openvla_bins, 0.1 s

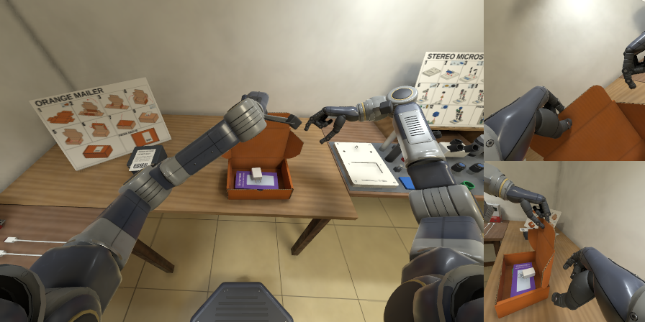R 259 -96 610, -51 69 50, -70 -68 22, 35, tips 15 12 125, 15 81 126, 6 43 74, -10 40 66, -21 39 59. L 62 -144 571, 10 22 97, -17 97 -20, 0, tips 16 -38 124, 17 -52 124, 7 -43 72, -9 -40 63, -21 -39 57. Base. Head 0 48. Camera 1359, 0 -67 -75

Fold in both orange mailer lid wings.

128 128 128 128 128 128 92 128 128 128 128 128 128 128 128 128 128 128 128 128 128 128 128 128 128 128 128 128 0 128 128 128 128 128 128 128 128 127 128 128 127 128 127 127 128 128 128 128 128
